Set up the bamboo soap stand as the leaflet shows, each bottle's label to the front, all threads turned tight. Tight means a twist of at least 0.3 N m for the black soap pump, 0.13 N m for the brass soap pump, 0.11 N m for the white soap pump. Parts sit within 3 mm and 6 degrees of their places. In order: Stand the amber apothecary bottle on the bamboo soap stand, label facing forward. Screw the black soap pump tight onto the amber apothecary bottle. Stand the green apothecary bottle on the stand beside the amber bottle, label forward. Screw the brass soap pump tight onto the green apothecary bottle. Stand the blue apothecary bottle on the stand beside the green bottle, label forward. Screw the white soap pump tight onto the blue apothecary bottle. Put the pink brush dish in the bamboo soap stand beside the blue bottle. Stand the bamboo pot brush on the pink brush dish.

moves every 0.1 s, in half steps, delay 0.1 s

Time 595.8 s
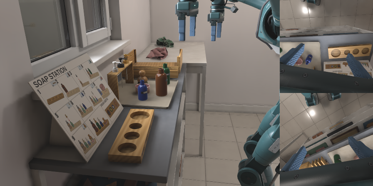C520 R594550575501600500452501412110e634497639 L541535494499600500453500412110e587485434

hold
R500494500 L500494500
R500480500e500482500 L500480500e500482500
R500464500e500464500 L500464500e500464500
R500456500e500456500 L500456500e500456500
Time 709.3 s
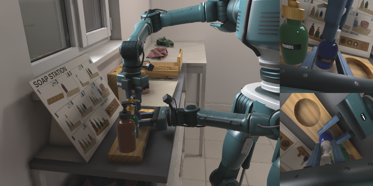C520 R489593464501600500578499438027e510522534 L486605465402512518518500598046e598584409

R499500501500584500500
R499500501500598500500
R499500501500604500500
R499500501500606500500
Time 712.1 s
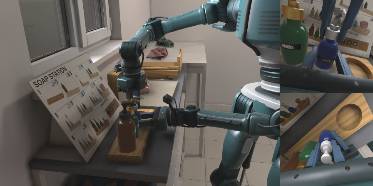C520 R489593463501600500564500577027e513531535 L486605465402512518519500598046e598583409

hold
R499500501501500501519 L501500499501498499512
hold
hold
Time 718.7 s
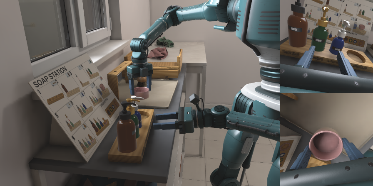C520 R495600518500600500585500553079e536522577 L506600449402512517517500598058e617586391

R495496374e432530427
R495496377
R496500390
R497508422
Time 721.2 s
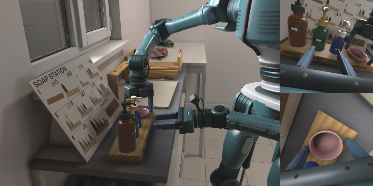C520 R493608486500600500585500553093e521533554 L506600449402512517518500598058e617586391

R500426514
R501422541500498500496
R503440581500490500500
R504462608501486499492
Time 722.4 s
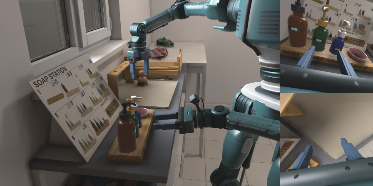C520 R495584548500600499570500571074e556511589 L506600449402512518518500598058e617586391

R503484619501486501500e555480522
R504484616501486501497e552486517
R505484617501486499500e541488511
R505484620501486499495e530492508
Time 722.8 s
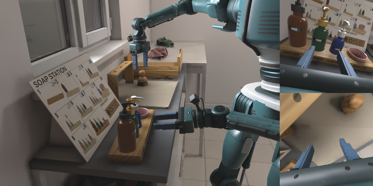C520 R496581574500600500562500578067e567507593 L506600449402512518518500598058e617586391

R503488619501484499500
R504506605500484500500
R503536584500488500500
R502550557503490500500
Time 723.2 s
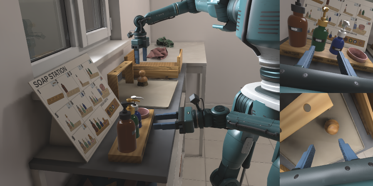C520 R497583597500600499554501584062e569507593 L506600449402512518518500598058e617586391

R501544524
R501528504501496501500
R501512499500498500500
hold
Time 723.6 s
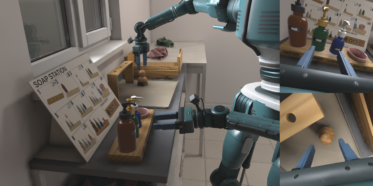C520 R497589600500600500551500586062e567507593 L506600449402512517518500598058e617586391

R499500499
hold
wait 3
R501500499
hold
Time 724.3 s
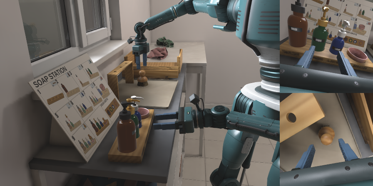C520 R497590600500600500551500586062e567507593 L506600449402512517518500598058e617586391

R500500500
hold
R500502500
R500512500
R500524500500500500497
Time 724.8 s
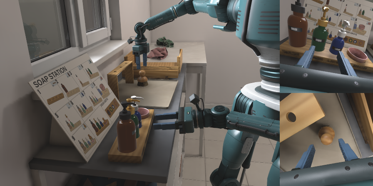C520 R497591600500600500551500586062e567508593 L506600449402512517518500598058e617586391

R500540500
R500548500
R500542500
R500528500
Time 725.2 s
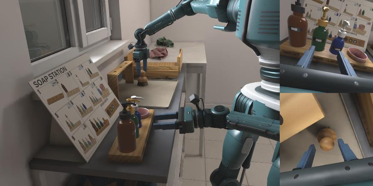C520 R497600600500600500551500586059e563509592 L506600449402512517518500598058e617586391

R501516501
R500506500500500500497
hold
R500498500500500500460
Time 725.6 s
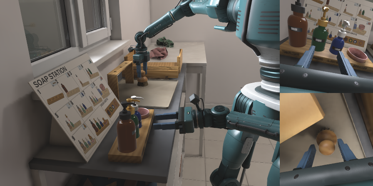C520 R497602600500600500551500586056e562510591 L506600449402512517518500598058e617586391

R500498500500500500460
R500500500500500500460
R500500500500500500462
hold
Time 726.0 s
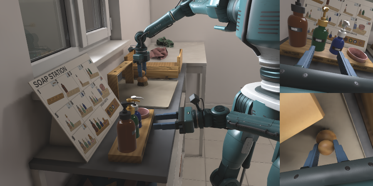C520 R497602600500600500551500586035e562510591 L506600449402512517518500598058e617586391

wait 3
R499486499
R497470491
R498458463500504500500
R498454432500508500500
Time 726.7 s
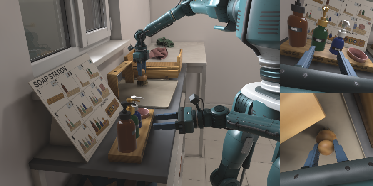C520 R497597598500600500551500586035e565508592 L506600449402512517518500598058e617586391

R496466407500510500500
R495484388500512500500
R495494383500512500500
R497494381499512501500
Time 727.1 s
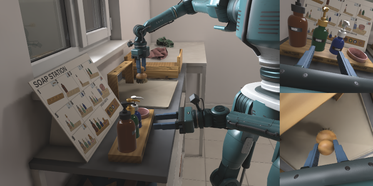C520 R496591576500600501558499581035e564508592 L506600449402512517518500598058e617586391

R498492383497514500500
R495492380497514500500
R495494383500514500500
R495492383500512500500
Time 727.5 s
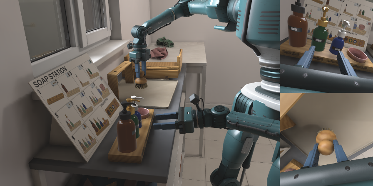C520 R495589550500600500566500575035e555512588 L506600449402512517518500598058e617586391

R495492383497512500500e436524468
R495492380497514500500e429518458
R494492381500514500500e427520451
R497492381500512500500
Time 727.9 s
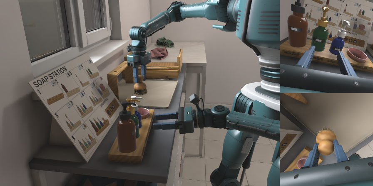C520 R494588524500600500573500568035e539517579 L506600449402512517518500598058e617586392

R498494383497512500500
R497492381499514501500
R495496391500514500500
R496500401500512500500
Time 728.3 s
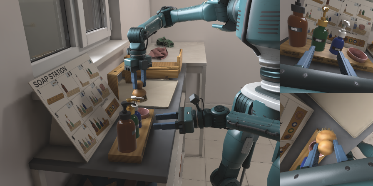C520 R494586498500600500579500561035e525522564 L506600449402512517517500598058e617586392

R497508433499508501500e466508447
R499514465499506501500
R500510489
hold
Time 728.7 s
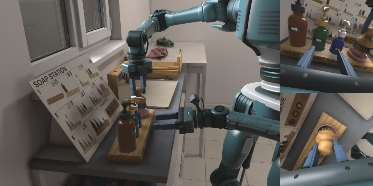C520 R493588486500600500583500556035e520524556 L506600449402512517518500598058e617586391

R500500500
hold
R500502500
R501508501
R503516503
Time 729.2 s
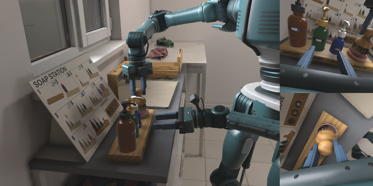C520 R493589486500600500583500556035e520524556 L506600449402512517518500598058e617586391

R503524503
R501530501
R500532500
R500532500
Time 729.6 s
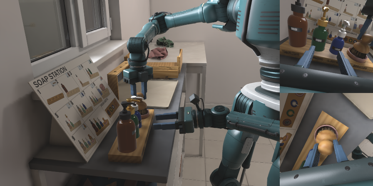C520 R494595486500600500583500556035e520527556 L506600449402512517518500598058e617586391

R500526500
R500520500
hold
R500502500
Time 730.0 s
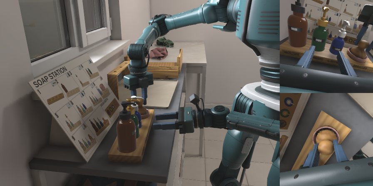C520 R494599486500600500583500556035e520529555 L506600449402512517518500598058e617586391

hold
hold
R500502500501500499522
hold
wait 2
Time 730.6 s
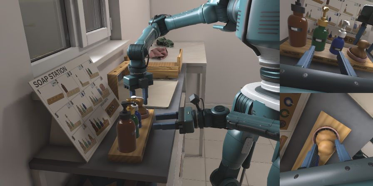C520 R494600486500600500583500556053e520529555 L506600449402512517518500598058e617586391

hold
hold
R500494500
R500482500
R500462500
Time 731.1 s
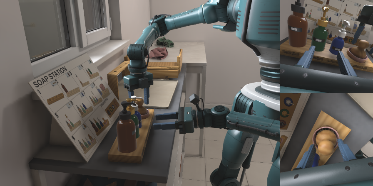C520 R494599486500600500583500556057e520528555 L506600449402512517518500598058e617586391

R500440500
R510424507500500500508
R524414519
R538420530500500500515
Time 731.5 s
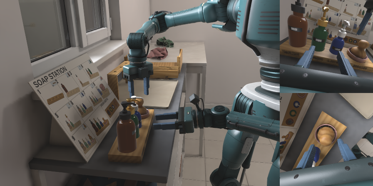C520 R495585487500600500583500556065e521522559 L506600449402512517518500598058e617586391

R545438538
R540456533499500499506
R528472523
R515486513
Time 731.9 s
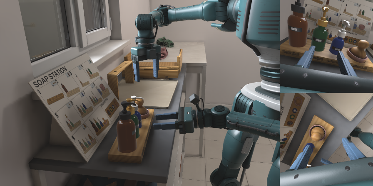C520 R504572494500600499583501556080e527518567 L506600449402512518518500598058e617586391

hold
hold
hold
hold
